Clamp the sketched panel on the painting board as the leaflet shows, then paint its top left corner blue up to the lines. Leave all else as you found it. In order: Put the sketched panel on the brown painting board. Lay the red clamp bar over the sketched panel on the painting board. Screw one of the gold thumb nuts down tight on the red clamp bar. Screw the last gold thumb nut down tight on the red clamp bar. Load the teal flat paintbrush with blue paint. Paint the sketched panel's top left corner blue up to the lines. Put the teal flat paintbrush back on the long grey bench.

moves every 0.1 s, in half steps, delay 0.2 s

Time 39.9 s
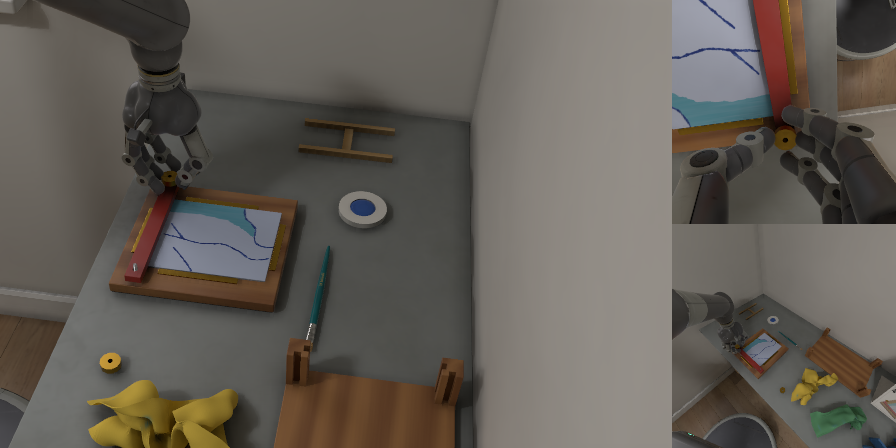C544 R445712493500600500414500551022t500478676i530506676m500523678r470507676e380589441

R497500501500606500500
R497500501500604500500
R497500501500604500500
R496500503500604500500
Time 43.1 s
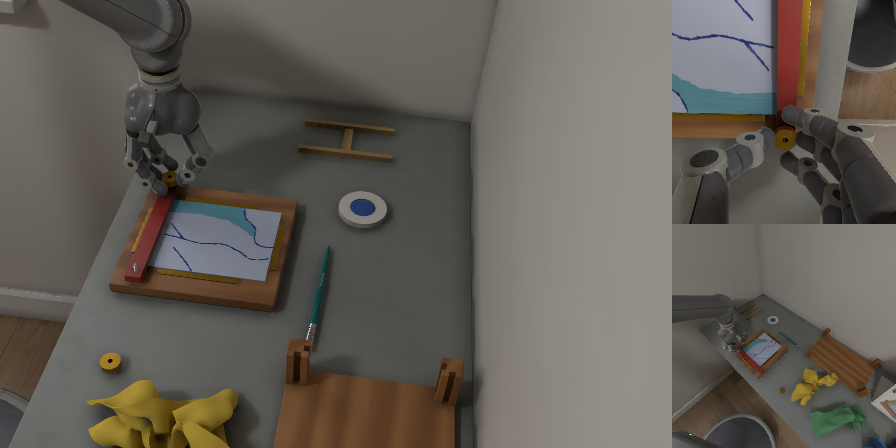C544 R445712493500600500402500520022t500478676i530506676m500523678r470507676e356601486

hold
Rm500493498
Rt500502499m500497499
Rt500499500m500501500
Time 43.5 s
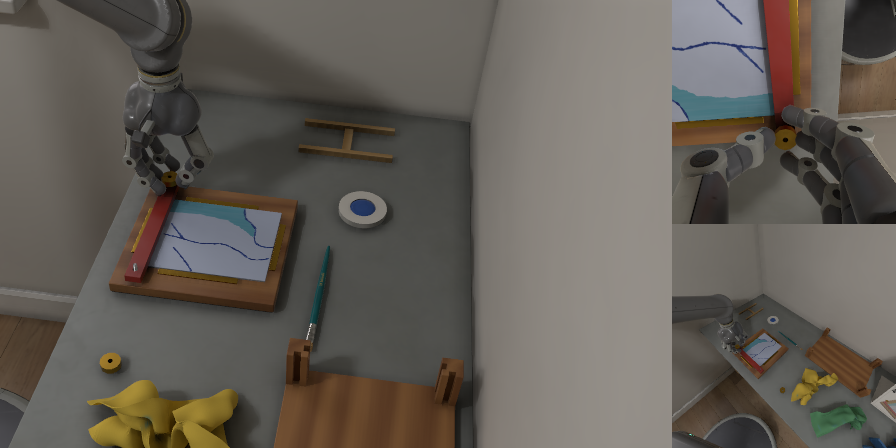C544 R445712493500600500403500526022t500478676i530506676m500523678r470507676e355603490

Rt500498500i500502500m500502500r500502500
Rt500497500i500504500m500503500r500504500
Rt500496500i500505500m500504500r500505500
Rt500490500i500516501m500510500r500517501
Rt500492500i500517501m500507500r500518501
Rt500495500i500517501m500503500r500516501
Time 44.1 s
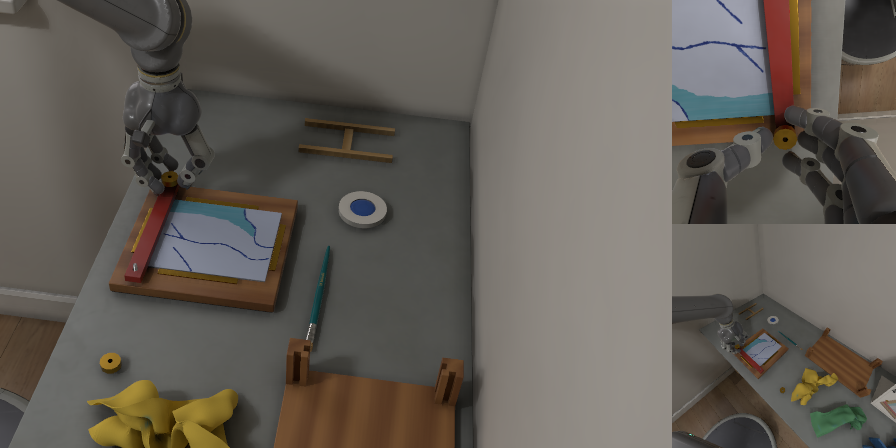C544 R445712493500600500403500525032t500473676i530512676m500528678r470513676e355603490

Rm500498500r500509501
R499500497500496500500m500497500r500505501
R500500500500460500500
R502500501500414500500
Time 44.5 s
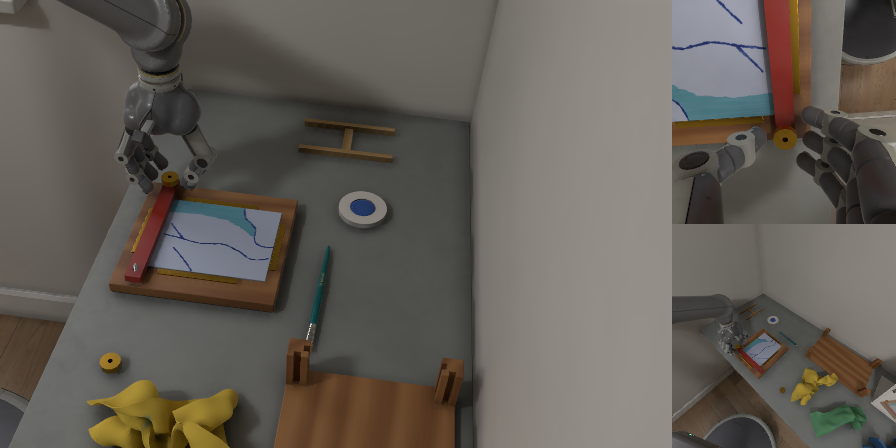C544 R445712493500600500403500524040t500468676i530528678m500531678r470528678e355603489

R502498501500390500500
R502498501500386500500
R501498503500386500500
R501498503500384500500
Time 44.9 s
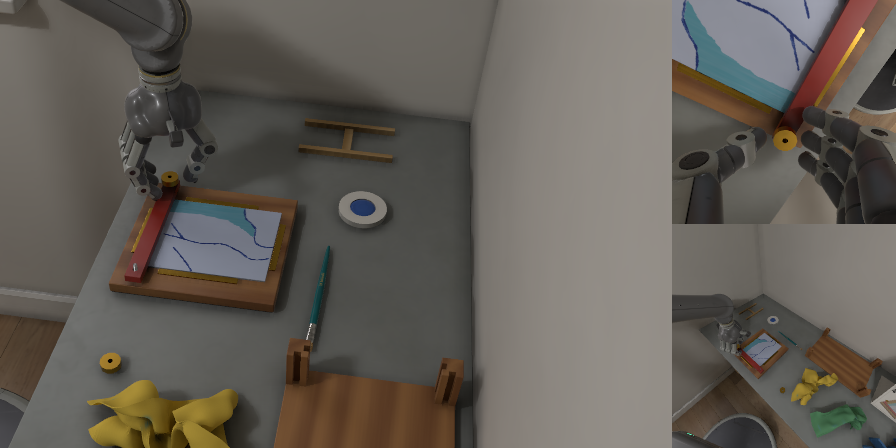C544 R445712493500600499413499451039t500468676i530529678m500530678r470530678e359597480

R499498502501386498500
R499500502503390499500
R499500502500392500500
R499500502500390500500
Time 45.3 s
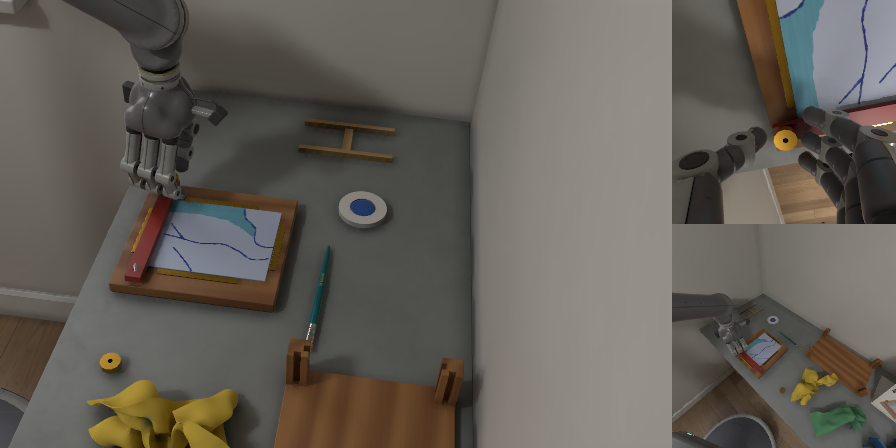C544 R445712494500600500481500402039t500468676i530529678m500530678r470530678e363593471

R496500503500390500500
R497498501500392500500
R497500498499392502500
R497500498499394502500
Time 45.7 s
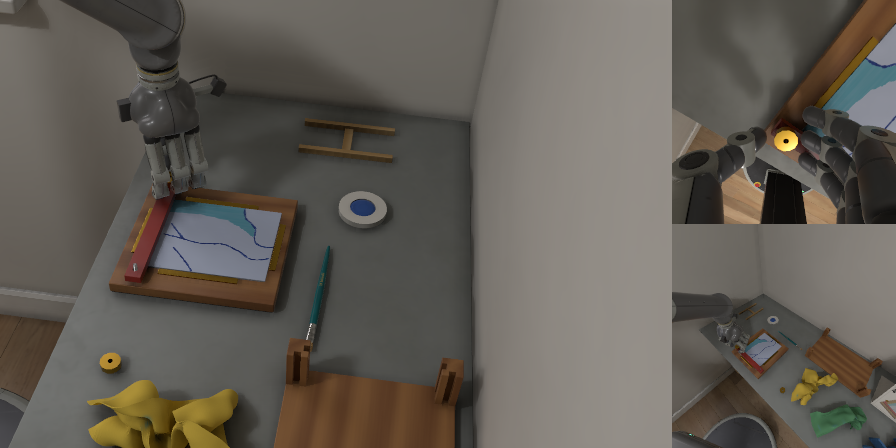C544 R445712494501600500553499415039t500468676i530529678m500530678r470530678e365591466

R498500499502396501500
R498500499502396501500
R499500497500396500500
R499500497500396500500
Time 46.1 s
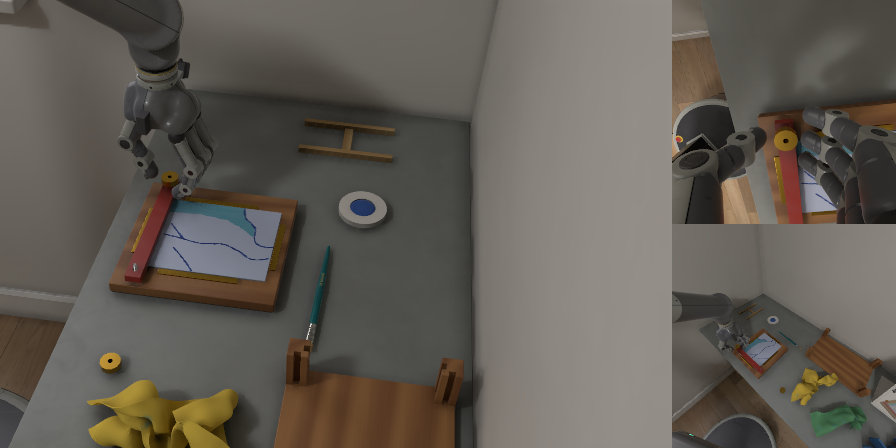C544 R444712494500600500599500490039t500468676i530529678m500530678r470530678e369589458

R499500497500396500500
R499500497500396500500
R499498497500396500500
R499500497500396500500
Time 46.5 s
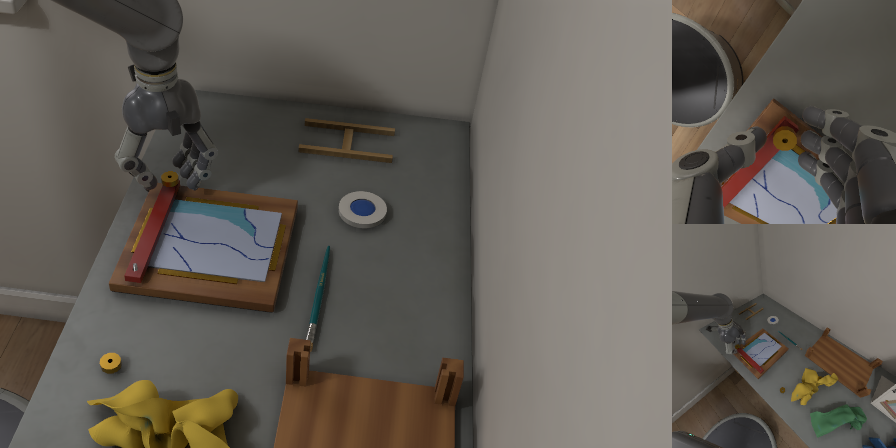C544 R444712493500600500576500565039t500468676i530529678m500530678r470530678e371589454

R501500498500396500500
R501500498499396502500
R501500498499396502500e510502490
R503500499500396500500
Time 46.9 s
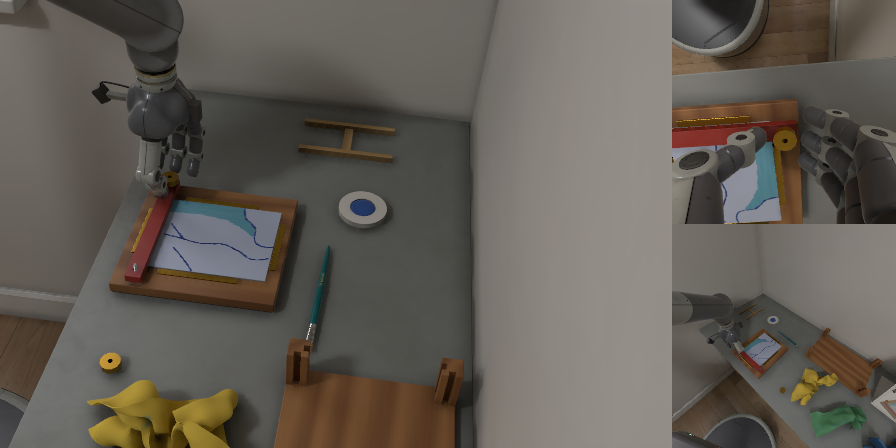C544 R444712493500600500506500600039t500468676i530529678m500530678r470530678e374588450

R503500499500396500500
R503500499500396500500
R503500499500396500500
R502500501500396500500
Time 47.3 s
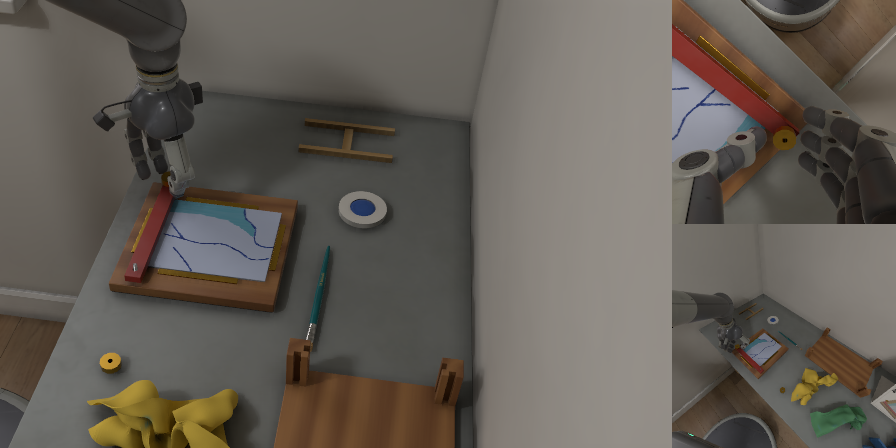C544 R445712493500600500433500574039t500468676i530529678m500530678r470530678e376589446

R502500501500396500500
R502500501500396500500
R502500501500426500500
hold
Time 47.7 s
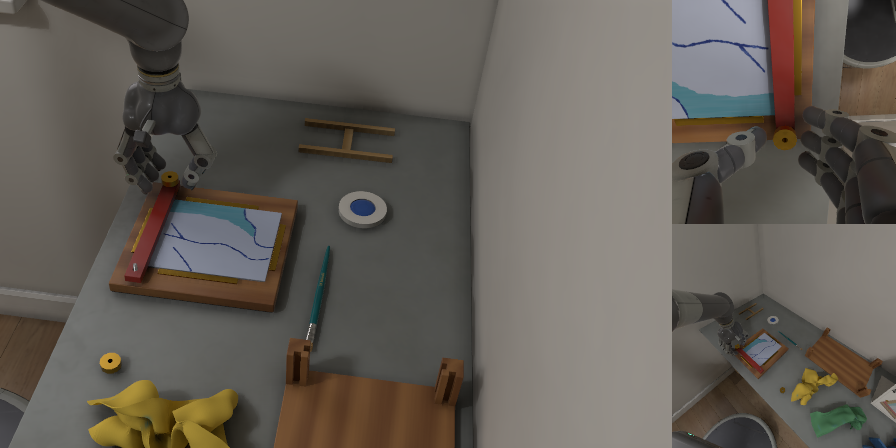C544 R445712493500600499400500503039t500468676i530529678m500530678r470530678e379589443

R500500500500496500500
hold
Rt500502500m500499500r500498500
Rt500510500i500491500m500490500r500490500
Rt500503499i500500501m500499500r500499500
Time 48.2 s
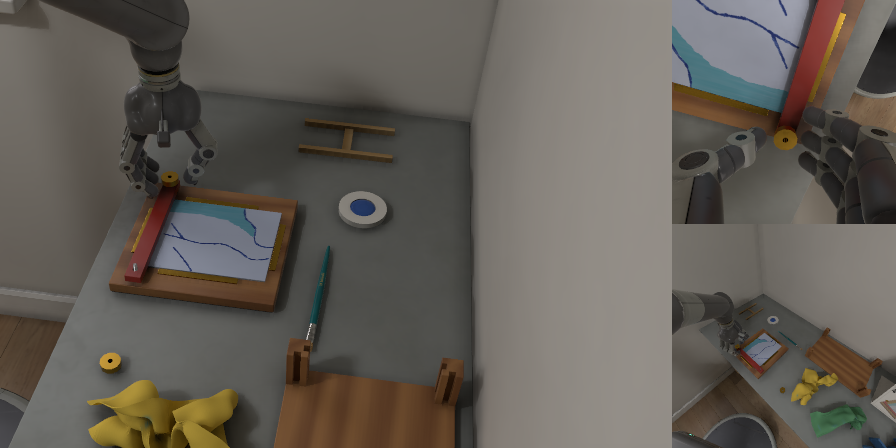C544 R445712493500600499401500490039t500468676i530529678m500530678r470529678e380590442

Rt500501500i500500501m500499500r500499500
Rt500505500i500496500m500499500r500495500
Rt500504500m500499500r500495500
Rt500505500m500500501r500494500
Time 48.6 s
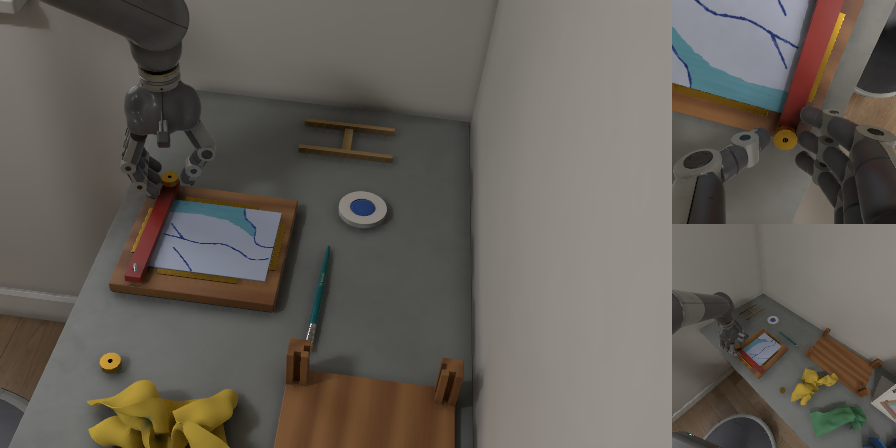C544 R445712493500600499401500490031t500472676i530527678m500527678r470526678e380590442

Rt500501500i500499500m500499500r500499500
Rt500505498i500498499m500496499r500497499
Rt500509497i500496499m500493498r500495498
Rt500511496i500495498m500493498r500494498
R498498499502532501500t500509497i500496499
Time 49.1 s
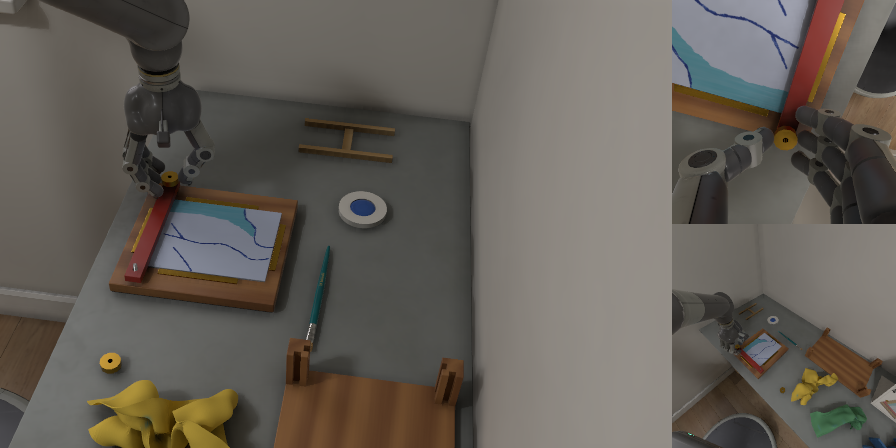C544 R445712493500600499401500490026t500476676i530521678m500525678r470520678e380590442

R498498499502576501500m500493498
R497498498500598500500m500492498
R497498498500604500500i500499500
R496498500500606500500e483496523
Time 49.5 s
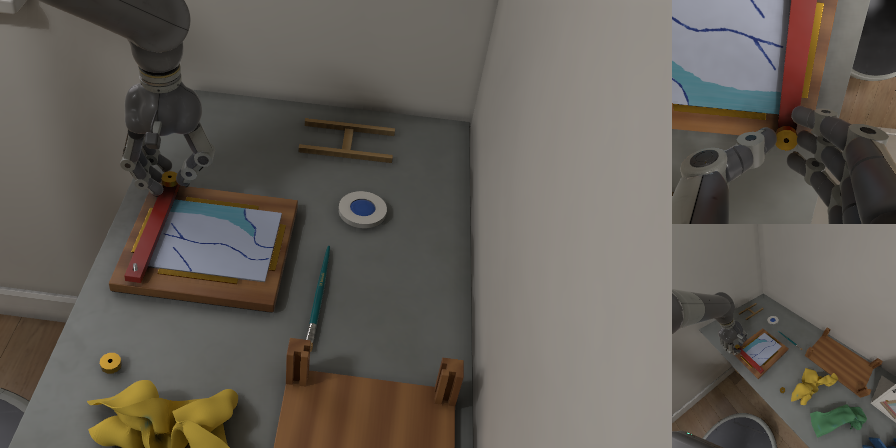C544 R445712493500600500404500527022t500479675i530517676m500525678r470515676e378589444

R496498500500606500500
R497498501500604500500t500507498
R497500501500604500500
R497500501500604500500
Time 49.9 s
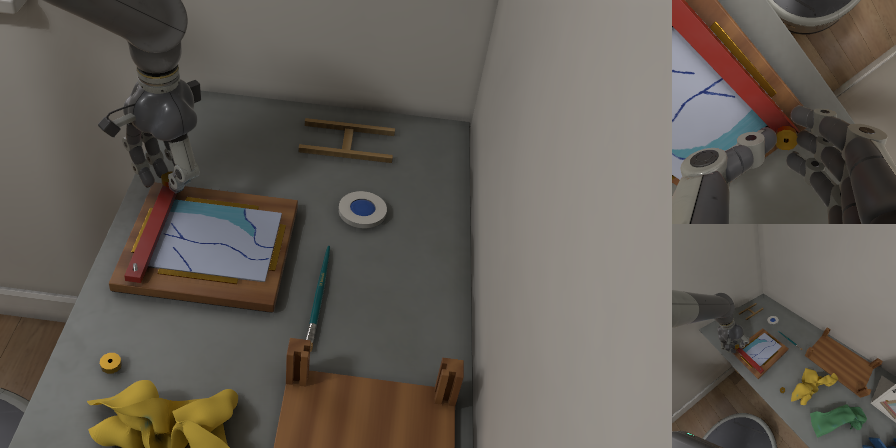C544 R445712492500600500453500588022t500479675i530516676m500525678r470515676e375589448

R497498501500604500500t500506498
R497498501500606500500
R498500503500606500500
R499500502500604500500t500505498i500501500
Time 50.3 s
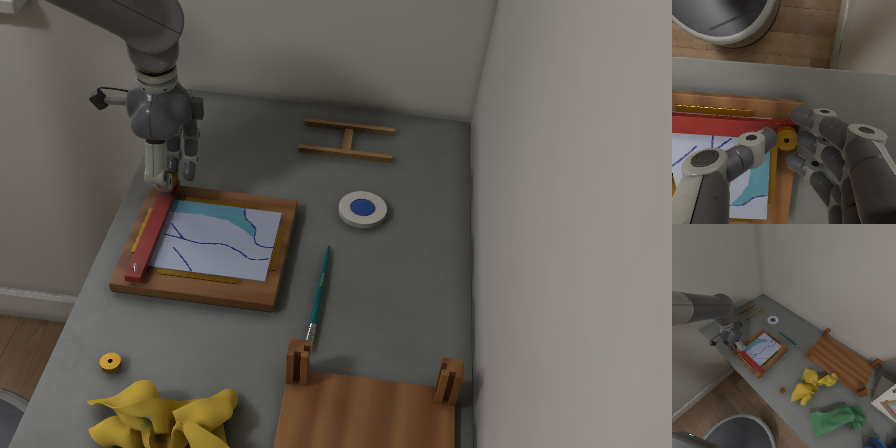C544 R444712493500600501531499595022t500480675i530516676m500525678r470515676e372588451

R499498502500604500500t500505499i500501501
R499498502500604500500m500493498r500500501
R501500503500604500500
R501500503500604500500e487504527
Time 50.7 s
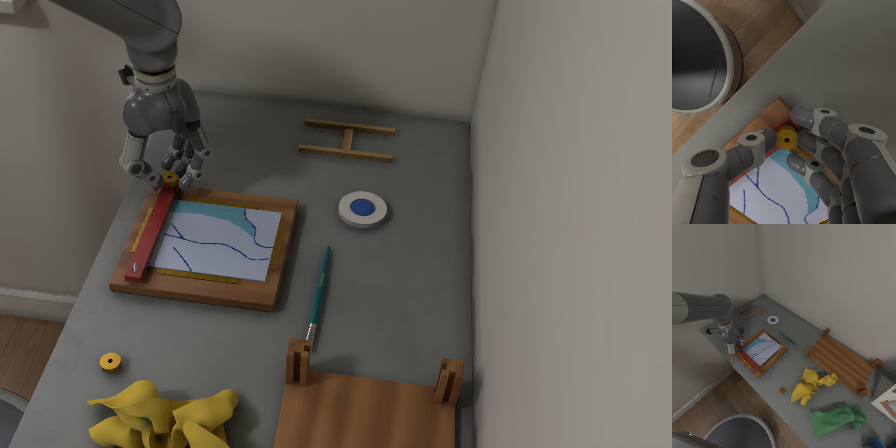C544 R444712493500600500590500544022t500480675i530517677m500525678r470515676e370589455

R502500501500606500500t500504499
R502500501500604500500t500503499m500494499r500501500
R502500501500604500500t500501500i500501500m500495499r500502500
R500500500500606500500t500501500
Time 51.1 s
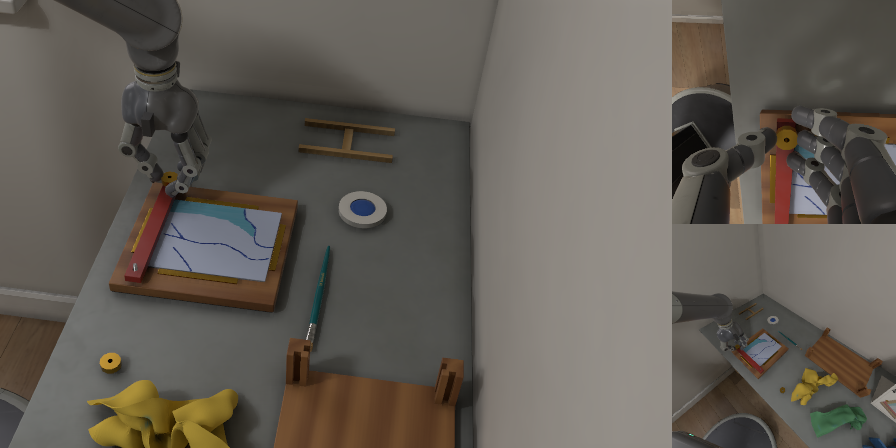C544 R444712494500600500594500465022t500480676i530517677m500525678r470515677e368589461

R500500500500608500500t500501500i500502501
R503500499500610500500t500501500m500496499
R503500499500610500500
R503500499498610499500
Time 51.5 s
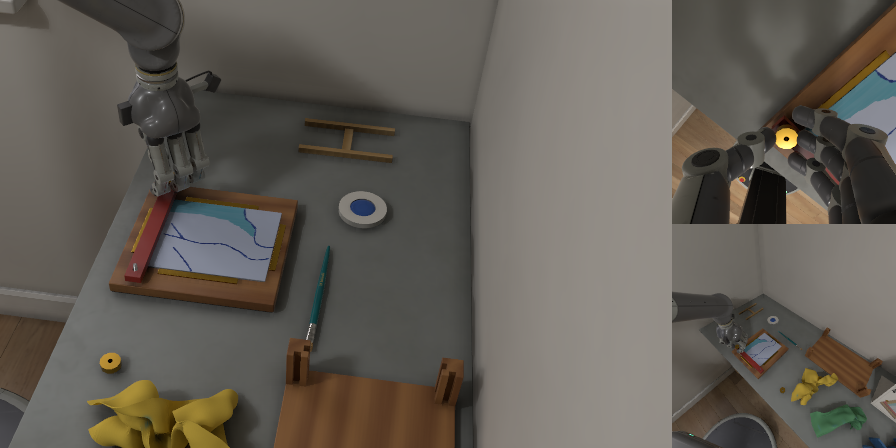C544 R444712494500600500538500408023t500479676i530518678m500524679r470517677e365591466

R503500499498610499500t500501499r500501500
R502500497500610500500e481518542
R502500497500612500500i500501500
R501500498500614500500t500502499
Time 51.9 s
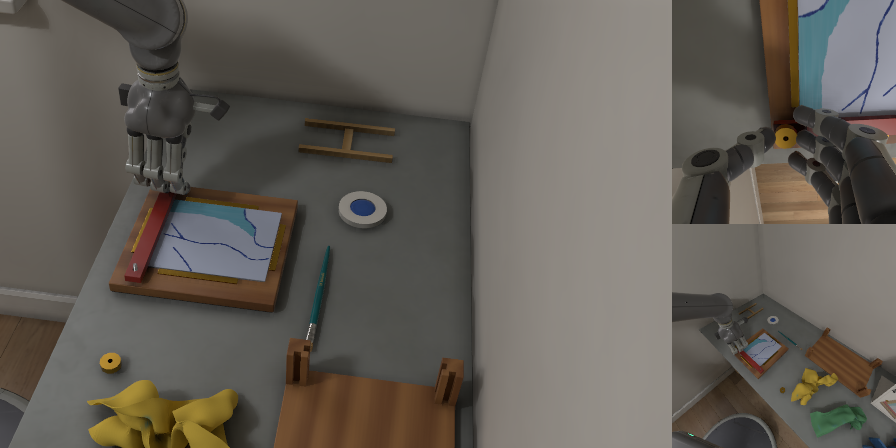C544 R445712494500600500456500410023t500478676i530519678m500524679r470517677e361594474

R501500498500616500500t500505498i500499499r500499500
R499500497500616500500t500506498i500498499m500496499r500498500
R499500497500614500500m500495499
R499500497500584500500t500506498
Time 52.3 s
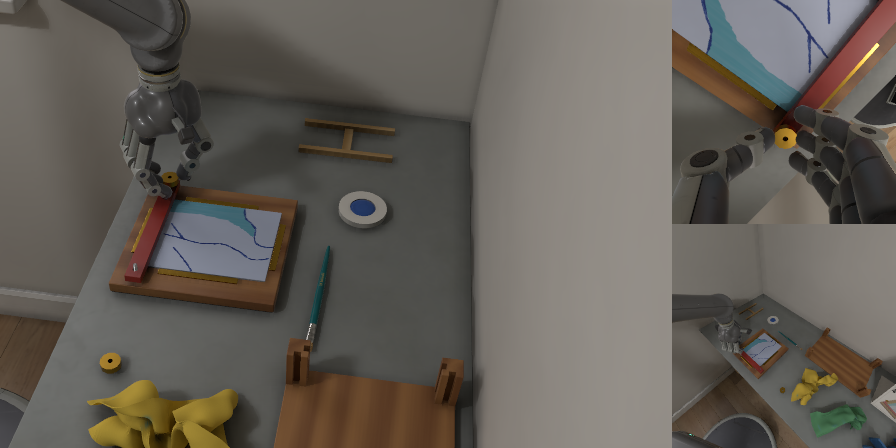C544 R445712493500600500403500477023t500478676i530519678m500524678r470517677e357599484

R499500497499536502500i500499500
R498500499499508502500
Rt500505499
Rt500504499
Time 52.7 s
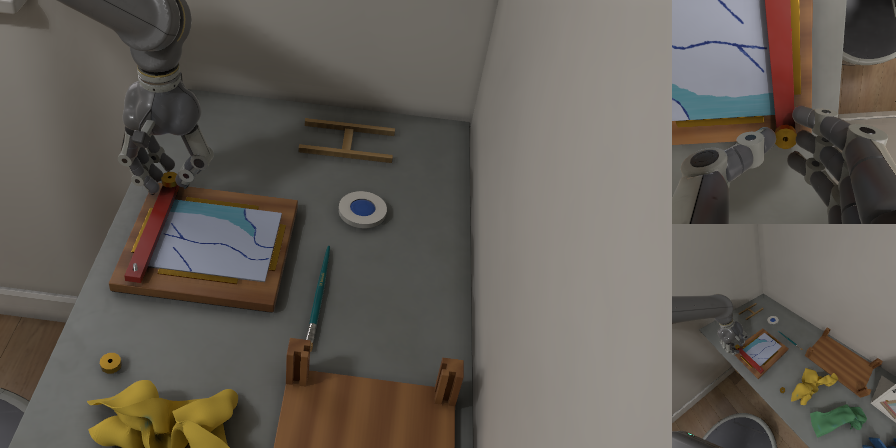C544 R445712493500600500403499526022t500478676i530518677m500524679r470516677e355603489

Rt500502499m500498499
Rt500500499m500501500
Rt500499500i500502500m500502500r500502500
Rt500497500i500504500m500503500r500504500
Rt500496500i500505500m500504500r500505500
Rt500491500i500510500m500508500r500511500
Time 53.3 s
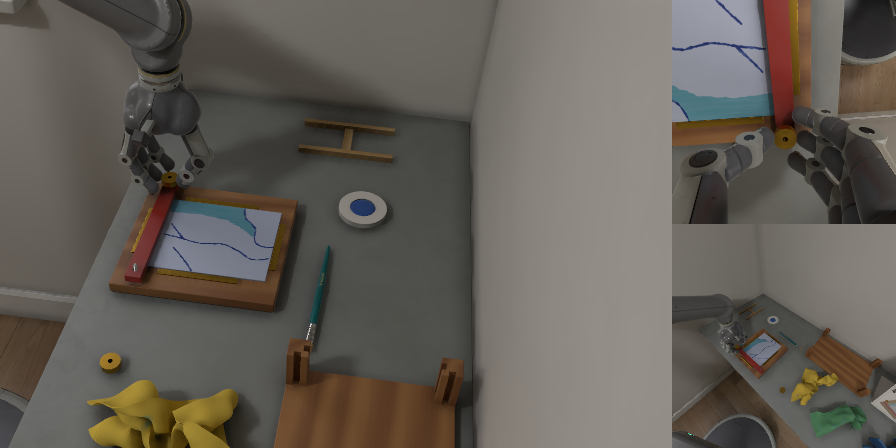C544 R445712493499600500403500526026t500477676i530519677m500525679r470517677e355603489

Rm500504500r500510501
Ri500507501r500508501
hold
Rt500499500m500499499r500502500
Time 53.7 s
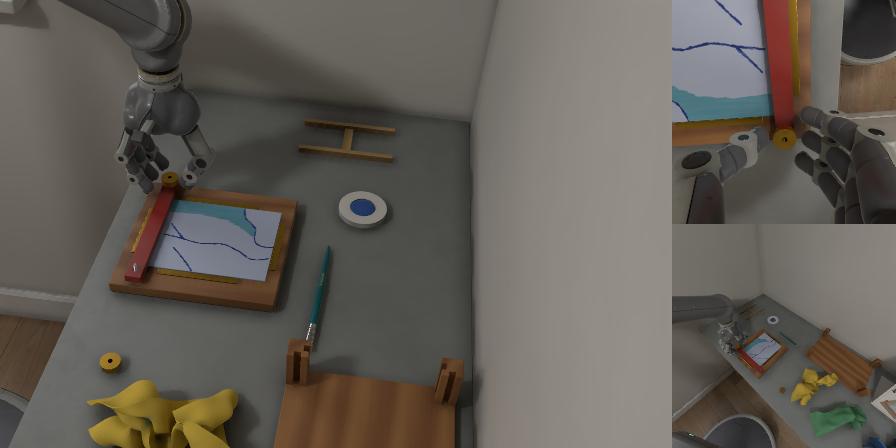C544 R445712493499600500403499526038t500470676i530527677m500531679r470526678e355603489

R502500501500468500500i500501500
R502500501500422500500r500501500
R502500501500392500500
R499498502500386500500
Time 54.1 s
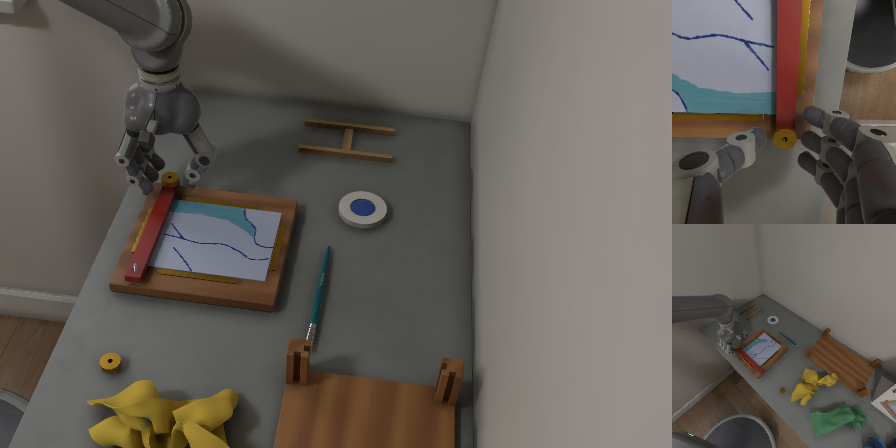C544 R445712493499600500400499498039t500468676i530529678m500530678r470529678e357601486

R498498503501384498500
R499500502501384498500
R499500502500388500500
R499500502499390502500
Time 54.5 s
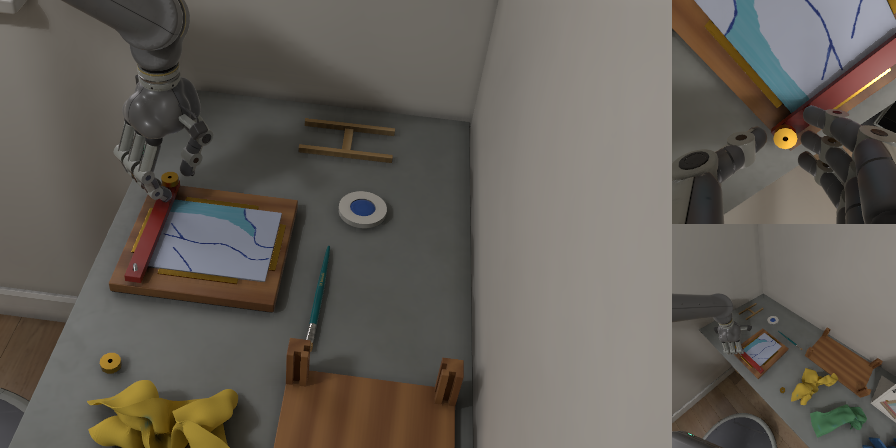C544 R445712493501600500439500421039t500468676i530530678m500530678r470529678e361594475

R497498501500390500500
R497498501502390501500
R497500501502392501500
R498500499500392500500
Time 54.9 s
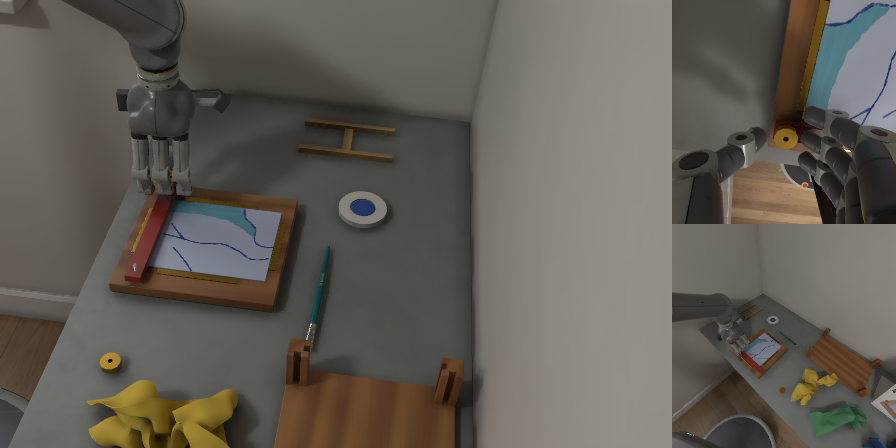C544 R444712494500600500519500402039t500468676i530530678m500530678r470529678e364591467

R497500498500392500500
R497498498500394500500
R499500497500396500500
R498500499500396500500
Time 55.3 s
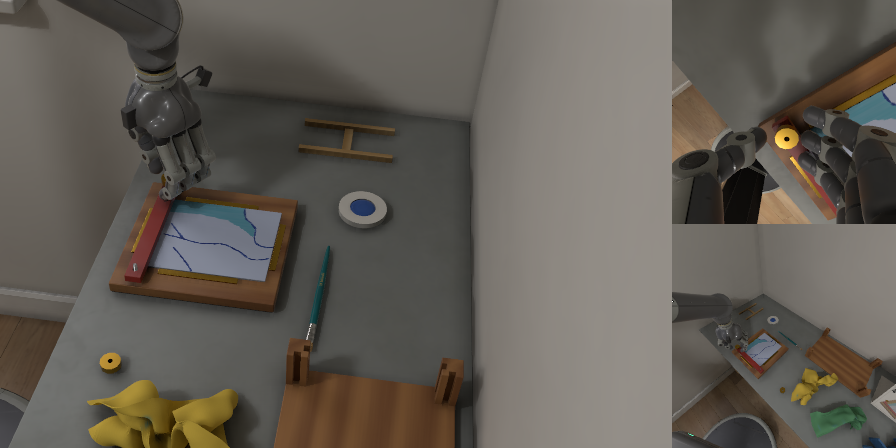C544 R444712494501600500585499448039t500468676i530530678m500530678r470529678e367589461

R499500497500396500500
R499500497500396500500
R499500497499396502500
R501500498499396502500
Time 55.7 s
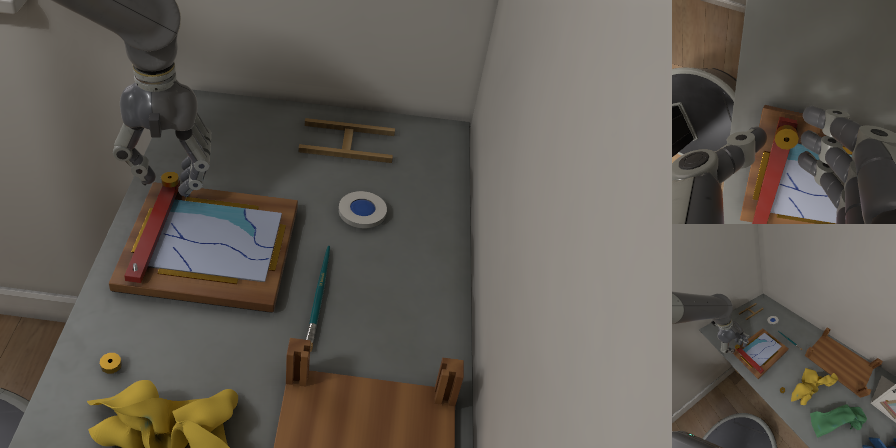C544 R444712493501600500597499526039t500468676i530530678m500530678r470529678e370589456

R501500498500396500500
R502500497502396501500
R502498497500396500500e509500489
R501500498500394500500
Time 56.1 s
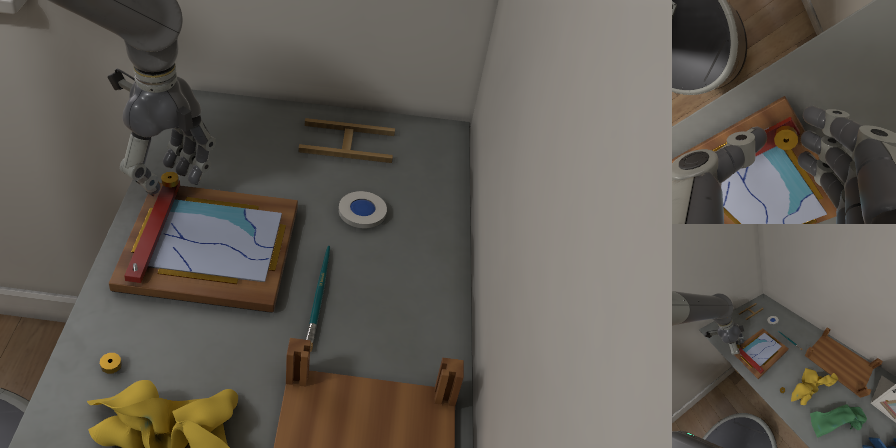C544 R444712493500600501549500587039t500468676i530530678m500530678r470529678e373588452

R500500500500394500500
R504500497500396500500
R503500499500396500500
R502500501500396500500
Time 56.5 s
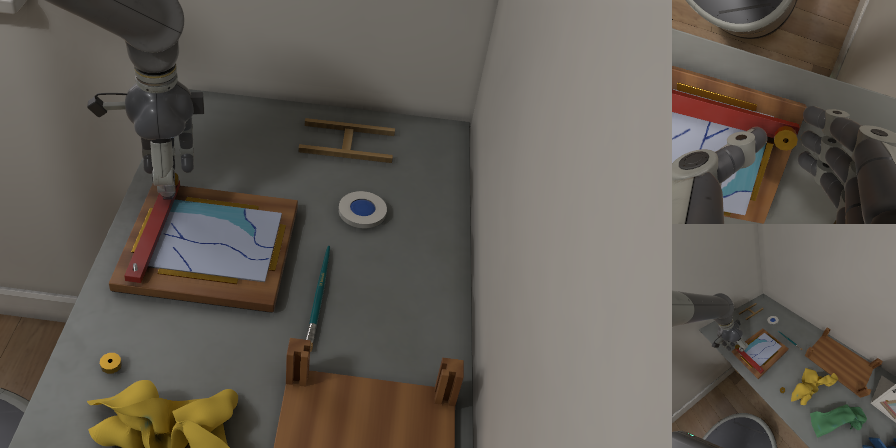C544 R444712492500600500470500595039t500468676i530530678m500530678r470529678e375588448

R502500501500396500500
R502500501500396500500
R502500501500396500500
R501500503500396500500
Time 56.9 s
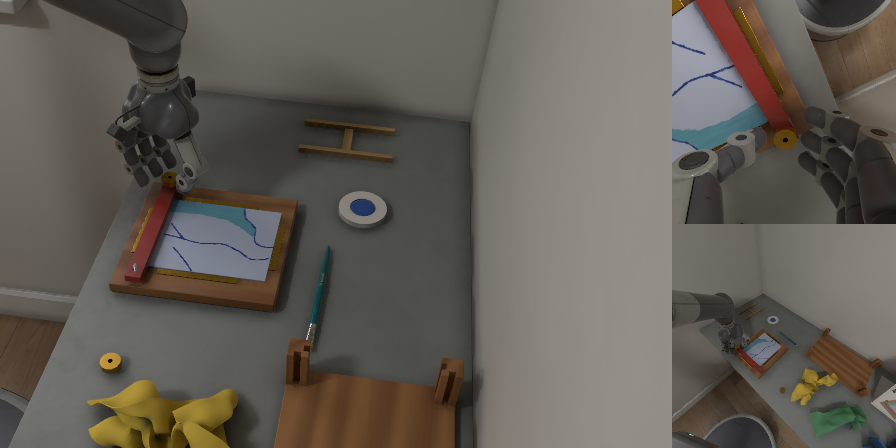C544 R445712493500600500411500545039t500468676i530530678m500530678r470529678e378589445

R501500503500420500500
R502500501500462500500
hold
hold
